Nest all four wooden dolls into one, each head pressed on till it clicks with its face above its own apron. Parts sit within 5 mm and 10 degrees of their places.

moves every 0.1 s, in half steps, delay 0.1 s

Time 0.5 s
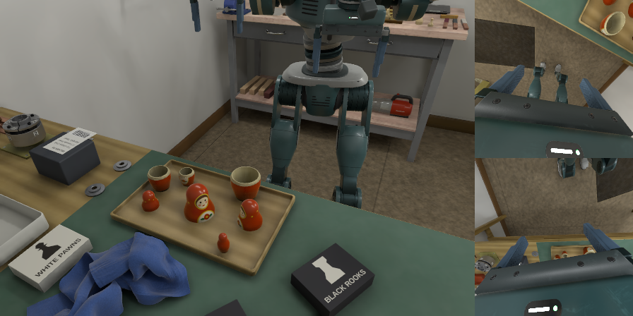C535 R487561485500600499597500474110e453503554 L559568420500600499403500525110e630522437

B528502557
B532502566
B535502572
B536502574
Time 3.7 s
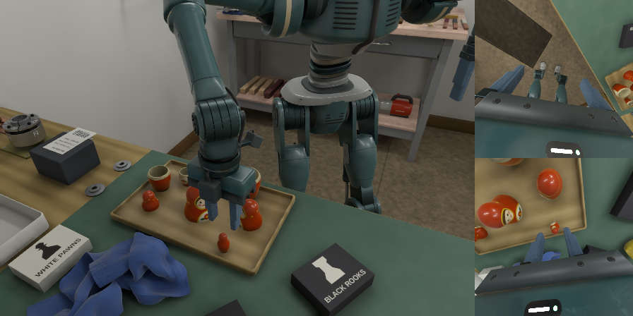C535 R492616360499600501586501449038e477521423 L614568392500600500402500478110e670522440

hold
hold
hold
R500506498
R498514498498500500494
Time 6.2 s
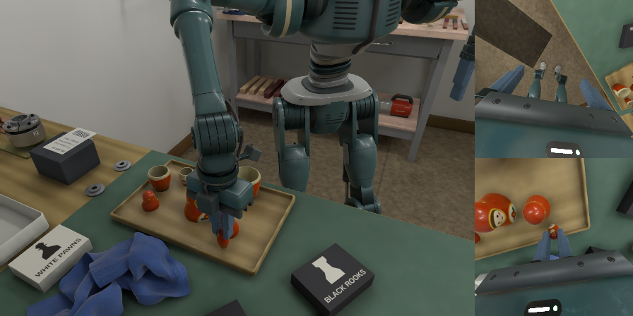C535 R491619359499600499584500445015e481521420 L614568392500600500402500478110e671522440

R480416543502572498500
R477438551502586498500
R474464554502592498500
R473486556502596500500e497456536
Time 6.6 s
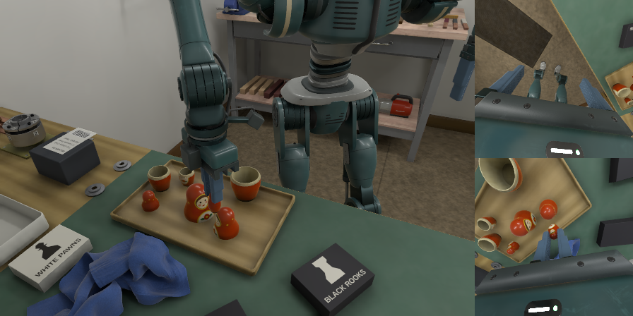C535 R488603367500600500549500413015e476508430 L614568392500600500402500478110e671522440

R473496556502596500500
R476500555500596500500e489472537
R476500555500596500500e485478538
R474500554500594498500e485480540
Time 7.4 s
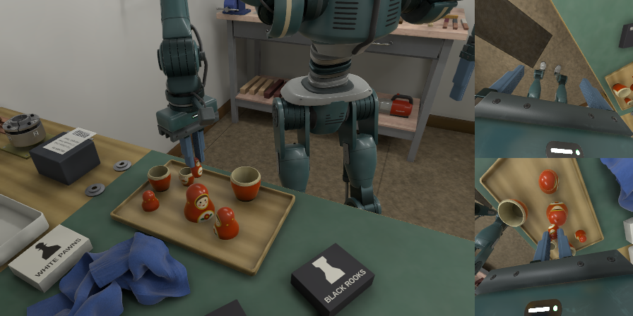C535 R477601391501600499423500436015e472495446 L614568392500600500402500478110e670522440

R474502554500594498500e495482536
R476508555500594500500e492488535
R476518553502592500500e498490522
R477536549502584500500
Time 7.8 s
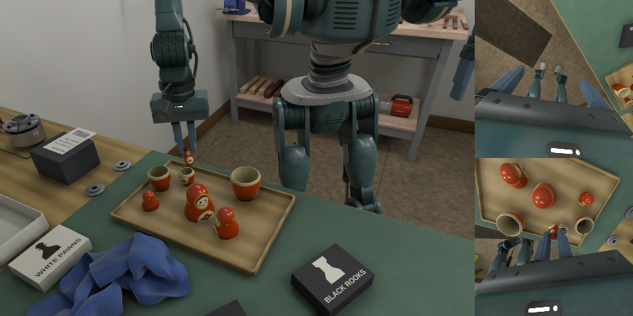C535 R471602402501600498400501500015e470492454 L614568392500600500402500478110e670522440

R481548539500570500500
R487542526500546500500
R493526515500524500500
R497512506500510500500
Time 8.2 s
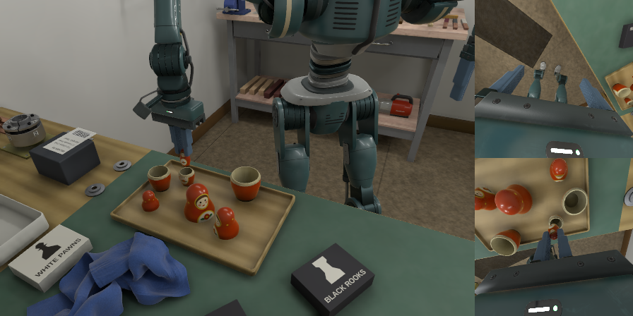C535 R467610410501600498412501548015e472492452 L614568392500600500402500478110e670522440

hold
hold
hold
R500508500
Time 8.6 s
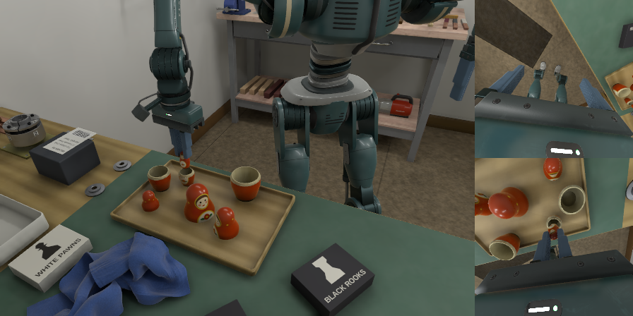C535 R467612411501600498415501552015e472493451 L614568392500600500402500478110e670522440

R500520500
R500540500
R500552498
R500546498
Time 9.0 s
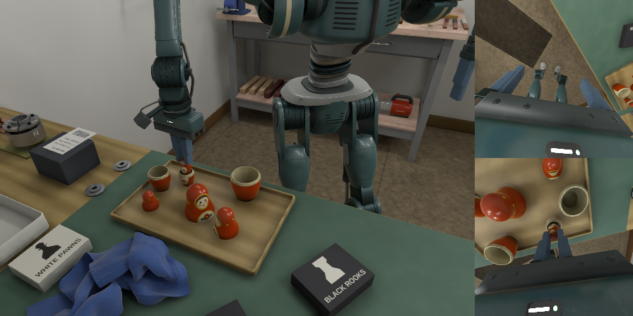C535 R467618411501600499415501552015e471495448 L614568392500600500402500478110e670522440

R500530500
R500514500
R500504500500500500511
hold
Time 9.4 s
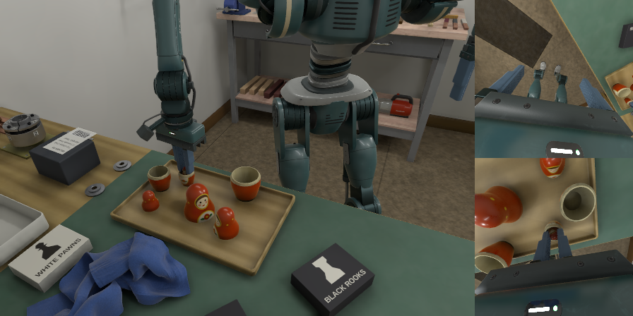C535 R467623411501600498415501552015e470500443 L614568392500600500402500478110e670522440

hold
hold
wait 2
R500488500500500500511
R498474498500502500522
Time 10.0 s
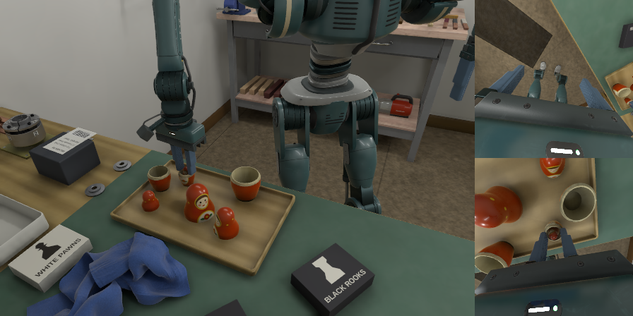C535 R467624411501600498415501552026e470500443 L614568392500600500402500478110e670522440

R492464490502506502500
R479464480502512502500
R457478456502524500500
R437492434502534500500
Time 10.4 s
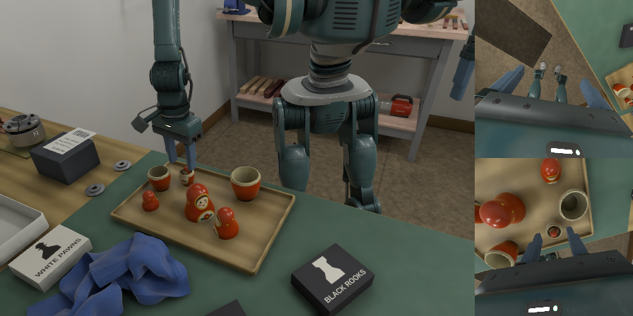C535 R465617409500600499417500556048e471497446 L614568392500600500402500478110e670522440

R429500424502538500500
R434502429500538500500
R454506451500528500500
R474508473500514500500
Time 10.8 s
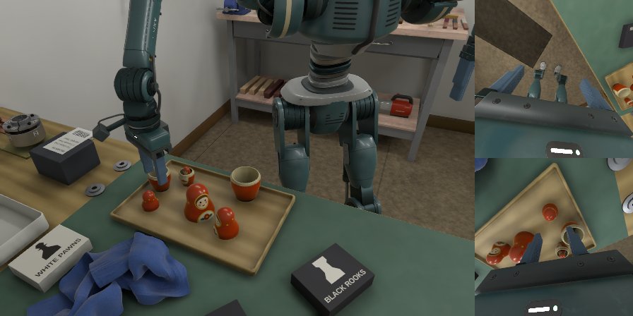C535 R451616395500600500435500576048e467505443 L614568392500600500402500478110e670522440

R490506490
R496502497498502502500
R500500500
hold
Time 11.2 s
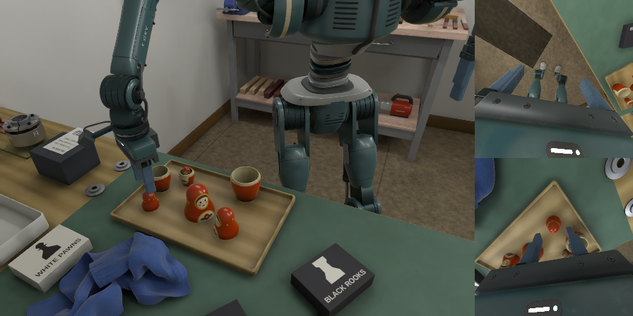C535 R448617391500600500440500580048e466508441 L614568392500600500402500478110e670522440

R500502500
R500508500
R500518498500498500495
R500536498
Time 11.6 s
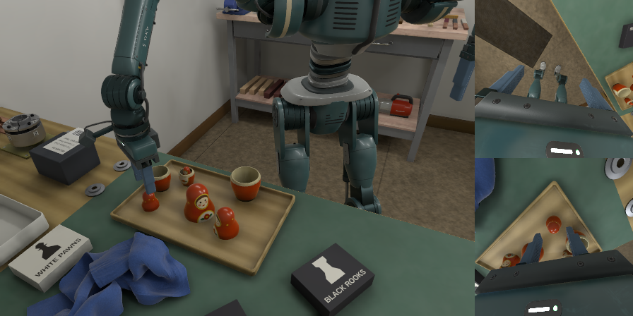C535 R448618391500600500440500580048e466509441 L614568392500600500402500478110e670522440

R500548500500500500494
R500542500
R500526500
R500512500
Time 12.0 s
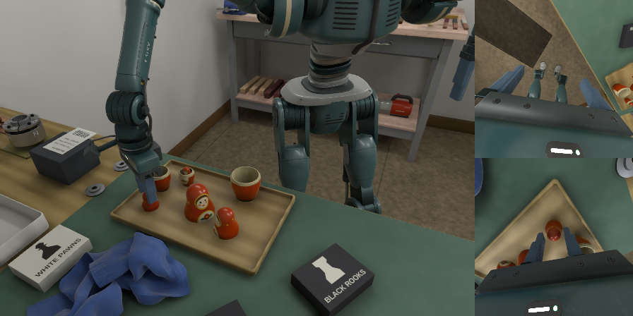C535 R448626391500600500440500580037e465514438 L614568392500600500402500478110e670522440

hold
hold
R500500500500500500478
hold
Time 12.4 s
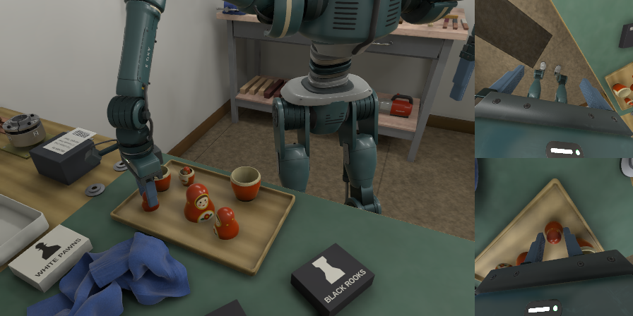C535 R448628391500600500440500580037e465515437 L614568392500600500402500478110e670522440

hold
hold
hold
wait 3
R502488500500496500500
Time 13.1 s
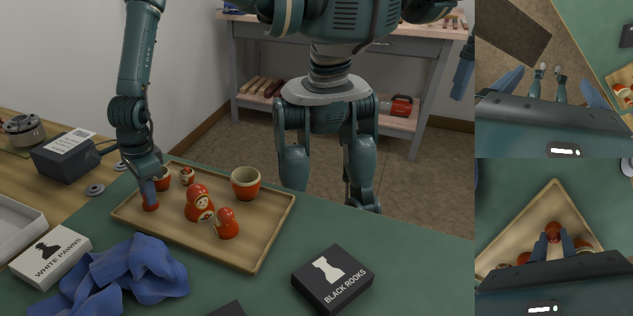C535 R448628391500600500440500580026e465516437 L614568392500600500402500478110e670522440

R502474500500490500500
R505448505500474500500
R510430510500452500500
R516434515500428500500
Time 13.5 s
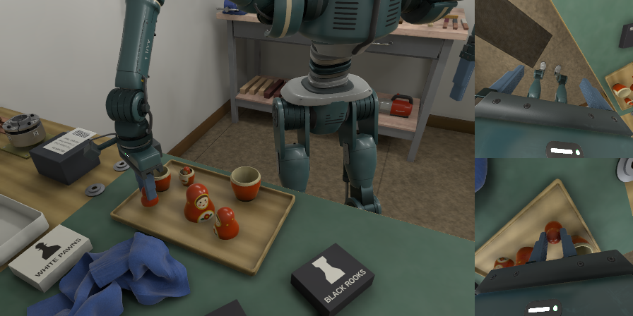C535 R448622391500600499433500574026e465511440 L614568392500600500402500478110e670522440

R517454519502410500500
R519478520502402500500
R519494520500400500500
R519502520500400500500
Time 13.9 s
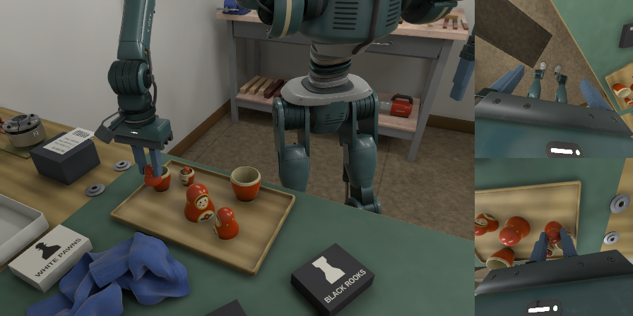C535 R452611395499600499402500522026e462505450 L614568392500600500402500478110e670522440

R519502520500400500500e483506527
R519502520500400500500e485506524
R521500518500400500500
R521500520500400500500
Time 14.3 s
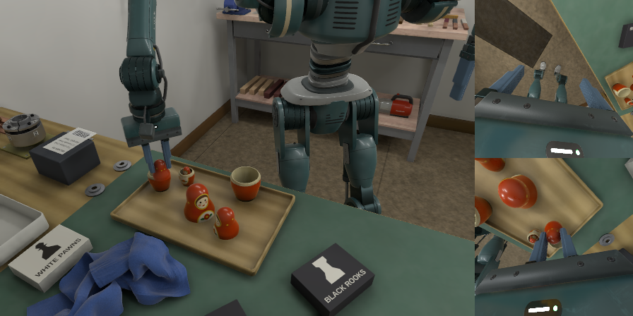C535 R456612399500600499413499451026e458507456 L614568392500600500402500478110e671522440

R519500520500400500500
R518500522500400500500
R519500520500400500500
R519500520500398500500
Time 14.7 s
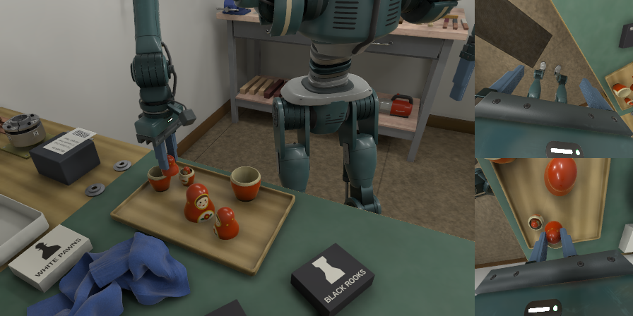C535 R460612403500600499468499405026e455509462 L614568392500600500402500478110e671522440

R519500520502398500500
R521500520500400500500e497500514
R519500520500402500500e497500514
R517500517500410500500e497500514
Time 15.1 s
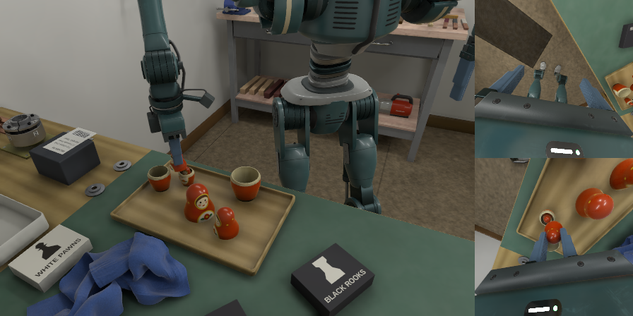C535 R464612408500600500540500408026e454510466 L614568392500600500402500478110e671522440

R516500515500422500500e498500510
R508500510500448500500
R505500505500472500500
R502500502
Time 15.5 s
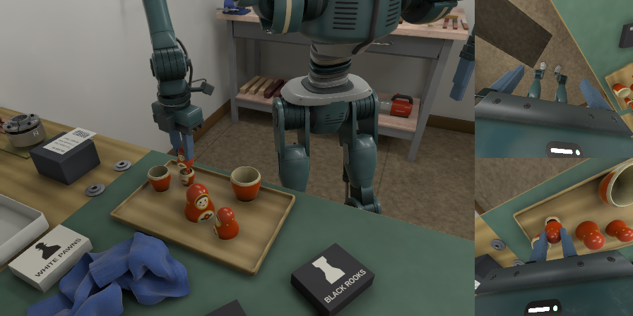C535 R467612411500600500582500443026e454509468 L614568392500600500402500478110e670522440

hold
R500500500500500500500
hold
R500502500
R498510500
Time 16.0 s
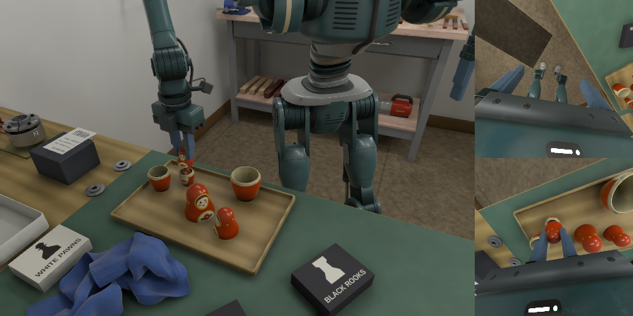C535 R467612411500600500585500447026e454510468 L614568392500600500402500478110e670522440

R498518502500502500500
R496526501500504500500
R496528499
R498522500
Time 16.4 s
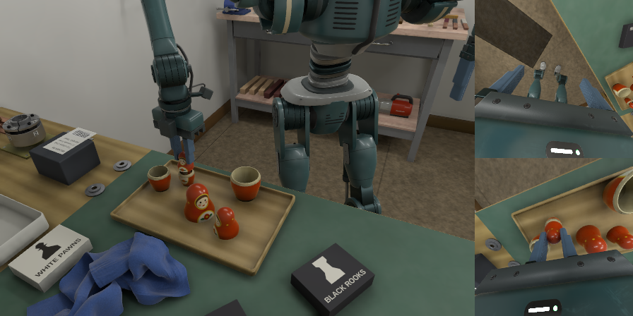C535 R466616411500600500584500446026e453512467 L614568392500600500402500478110e670522440

R500516500
R500512500
R500512500
R500512500
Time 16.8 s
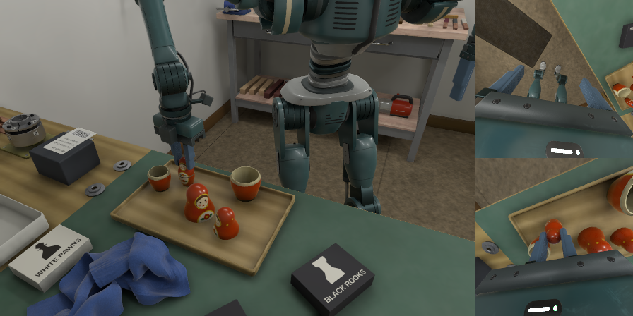C535 R466619411500600500584500446026e452514466 L614568392500600500402500478110e670522440

R500512502
R500516502
R500518500
hold
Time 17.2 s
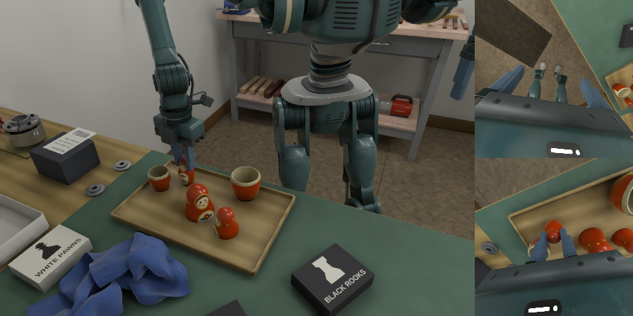C535 R466620411500600500584500446026e452515465 L614568392500600500402500478110e670522440

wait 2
R500510500
R500498500
R498468500500504500500
R498436500500510500500
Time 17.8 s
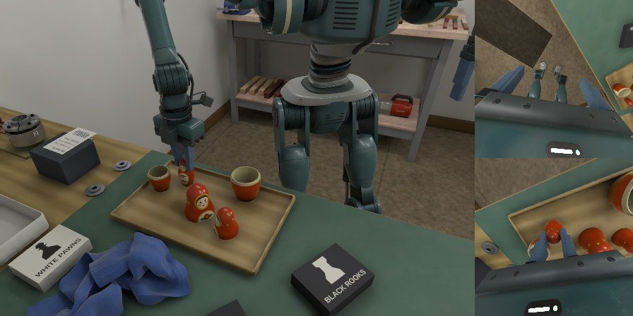C535 R466620411500600500584500446026e452515465 L614568392500600500402500478110e671522440

R494424499500526500500
R490436500500544500500
R482460497500566500500
R478482496500584500500
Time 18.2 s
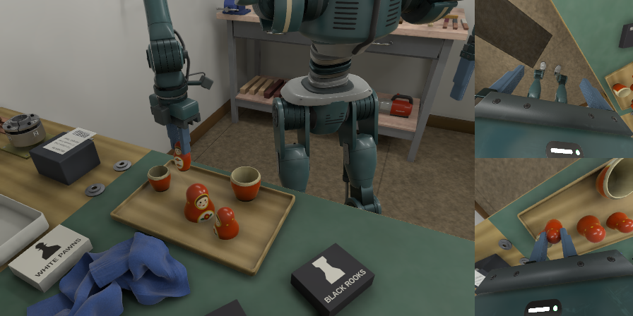C535 R465606411500600500573500431026e455506470 L614568392500600500402500478110e670522440

R476496496500592500500e515480484
R476500496500594500500
R477500494500594500500
R478500496500594500500
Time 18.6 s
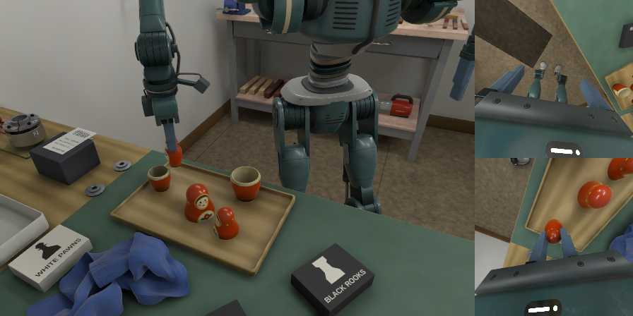C535 R460604410500600500517500401026e458501468 L614568392500600500402500478110e670522440

R476500496500596500500
R476500496500596500500
R476500496500594500500
R476500496500592500500e521482475
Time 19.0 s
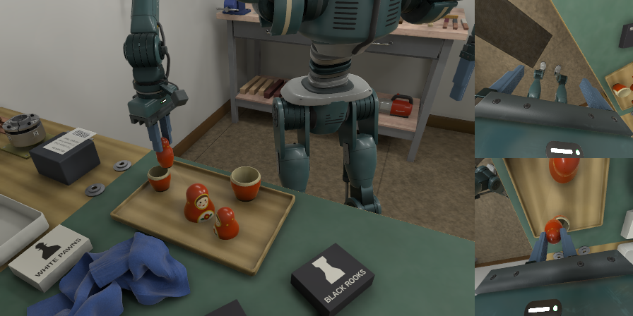C535 R456604409500600500449500414026e461499465 L614568392500600500402500478110e670522440

R480500496500584500500e521484475
R484500497500570502500
R490500498500546502500
R494498499500524500500
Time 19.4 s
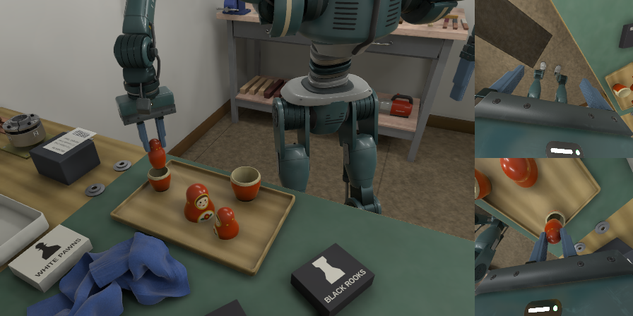C535 R451604408499600500409499458026e464496460 L614568392500600500402500478110e670522440

R496498499
hold
R500502502500500500500
hold
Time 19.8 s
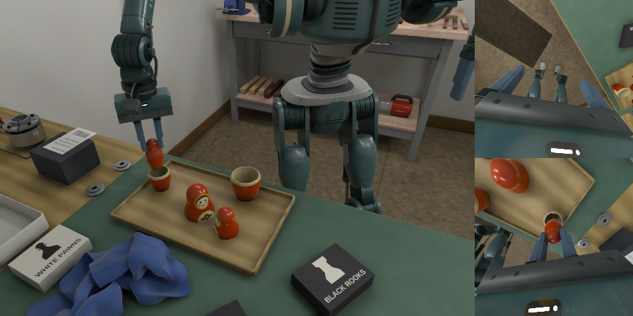C535 R450604408500600500405499468026e465495459 L614568392500600500402500478110e670522440

R500500500
hold
R500504500
R502510500
R502526500500498500500
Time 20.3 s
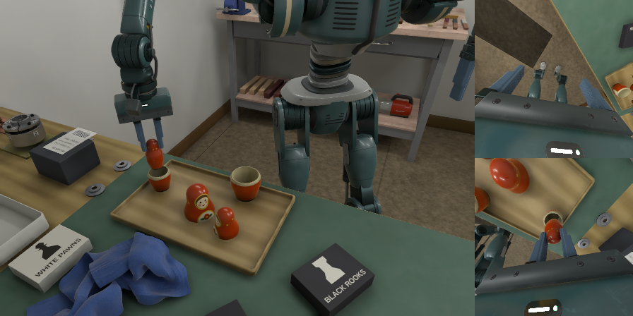C535 R450604408499600500405499468026e465496459 L614568392500600500402500478110e670522440

R500542498
R500552498500498500500
R500552498500496500500
R502540500
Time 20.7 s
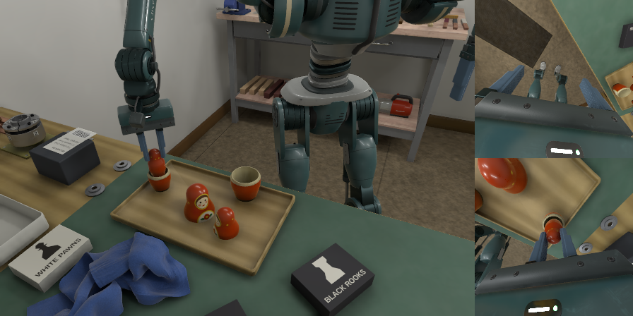C535 R451612408499600500406499467026e463500456 L614568392500600500402500478110e670522440

R502526500
R500512500
R500504500500500500510
hold
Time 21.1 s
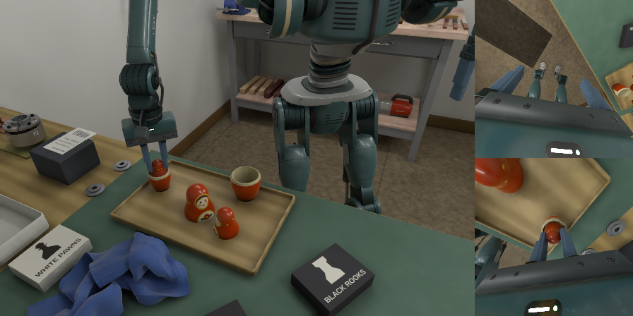C535 R451618408499600500406499466026e461504453 L614568392500600500402500478110e670522440

R500500500
hold
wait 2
R502490498500500500511
R507480495500498500522
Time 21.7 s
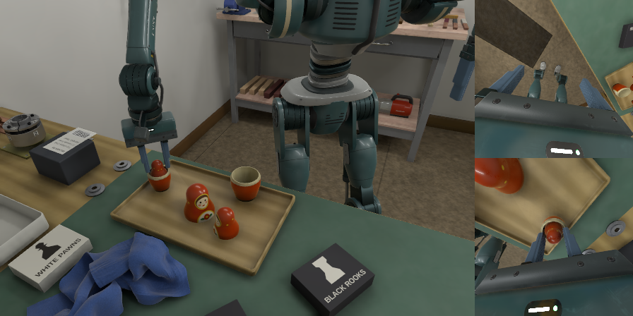C535 R451618408499600500406500466036e461504453 L614568392500600500402500478110e670522440

R519466483500496500500
R537460466500492500500
R561470446500488500500
R577488433500484500500
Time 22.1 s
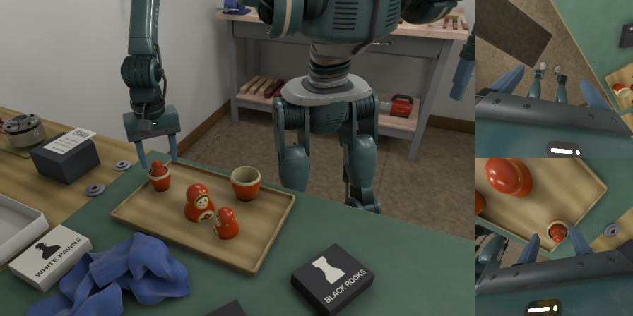C535 R455612404499600500407499463058e464501453 L614568392500600500402500478110e670522440

R587498422500482500500e534506435
R592500419500482500500e542508428
R592500417500482500500e546512429
R590500421500482498500
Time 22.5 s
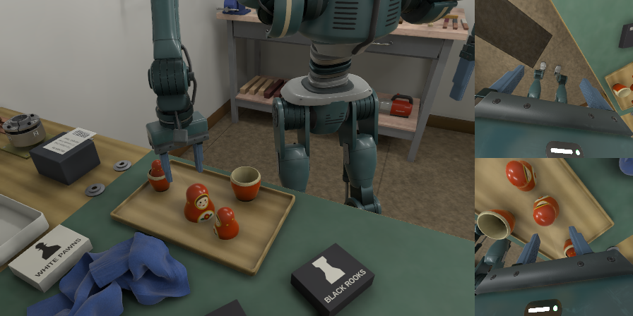C535 R473610389499600500412499452058e471501441 L614568392501600500402500478110e670522440

R580502431498484498500e532526449
R563504442498488500500e521526461
R539510462498492500500e513524474
R522514482e505520483
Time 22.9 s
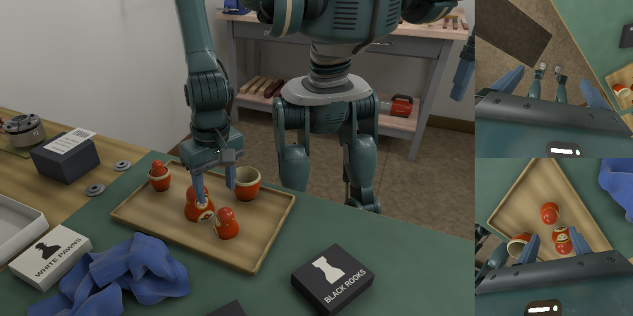C535 R490611374499600500418500442058e478506429 L614568392500600500402500478110e670522440

R507510493
hold
hold
hold
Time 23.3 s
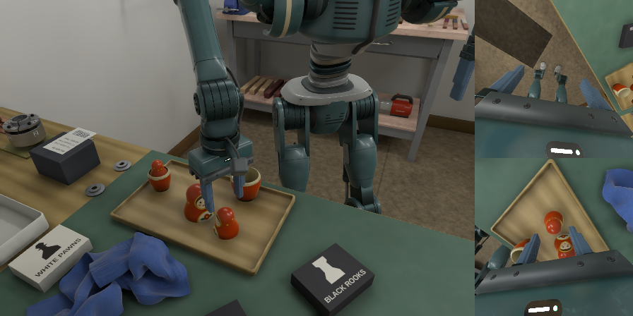C535 R492613371500600500419499441058e479508427 L614568392500600500402500478110e670522440

hold
hold
R498500502
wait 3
R500510500
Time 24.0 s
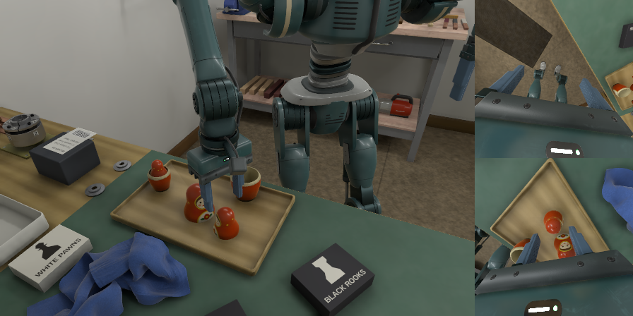C535 R492613372500600500419499441058e479508427 L614568392500600500402500478110e670522440

R500522500500500500496
R500544500
R500558500500498500492
R500550500
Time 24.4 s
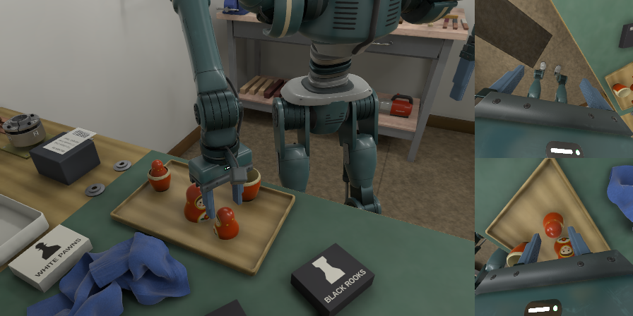C535 R492619372500600500419500441049e479511425 L614568392500600500402500478110e670522440

R500532498
R500514500
hold
R500500500
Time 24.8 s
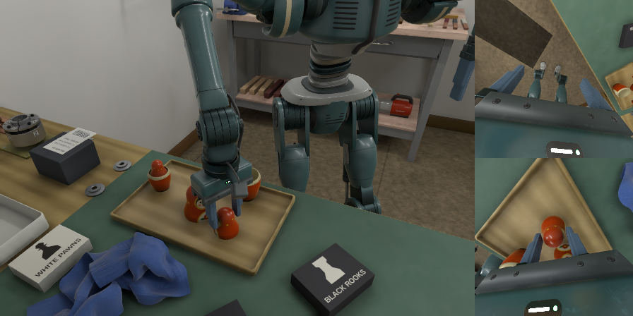C535 R492625372500600500420500440047e480516422 L614568392500600500402500478110e670522440

R500500500500500500478
hold
hold
hold
hold
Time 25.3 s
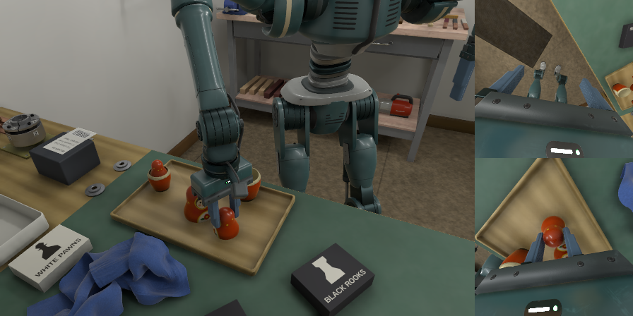C535 R492625372500600500420500440036e480516422 L614568392500600500402500478110e670522440

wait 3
R500492500
R500482500
R498456502500502500500
R493432507500506500500
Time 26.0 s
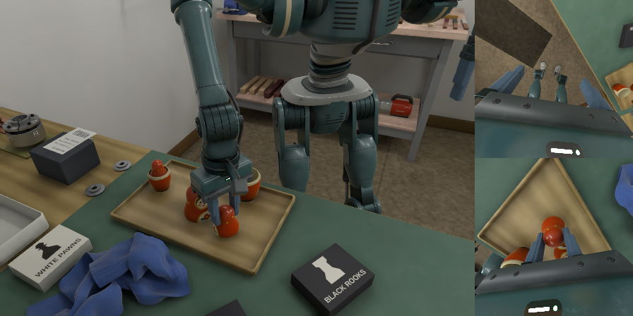C535 R492623372500600499420499440036e480515423 L614568392500600500402500478110e670522440

R480412519500520500500
R461406536502536500500
R439418554502556500500
R422440569500572500500
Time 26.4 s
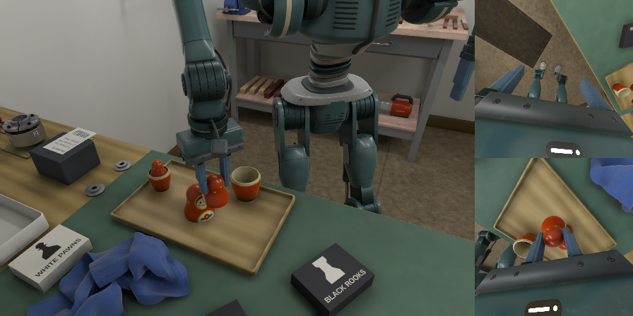C535 R486604377500600499410499456036e476504433 L614568392500600500402500478110e670522440

R412466580500580500500
R408486583502584500500
R406498582502586500500
R408502579502584502500e500474543
